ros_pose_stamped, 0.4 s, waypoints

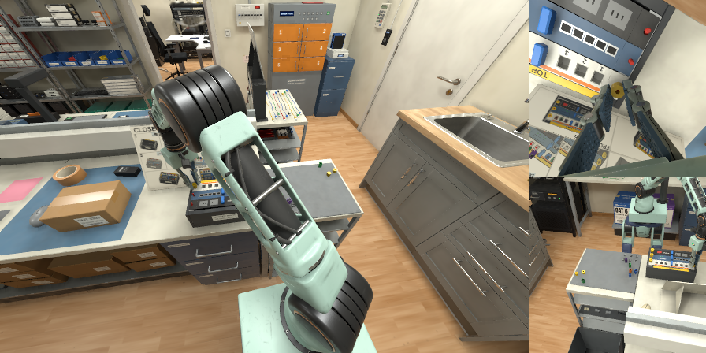R 529 306 138, 1 1 -100, -60 80 0, 18. Base. Camera -2 118 676, 67 -14 -72, -21 -98 0
pose: {position: {x: 0.5285, y: 0.3059, z: 0.1376}, orientation: {x: -0.317, y: 0.948, z: 0.001, w: 0.007}}
gripper: {position: 0.0185}
base: {forward: 0.0000, left: 0.0000, turn_left: 0.000}

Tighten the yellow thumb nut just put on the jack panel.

pose: {position: {x: 0.5287, y: 0.3059, z: 0.1379}, orientation: {x: 0.152, y: 0.988, z: 0.000, w: 0.005}}
gripper: {position: 0.0000}
base: {forward: 0.0000, left: 0.0001, turn_left: 0.000}
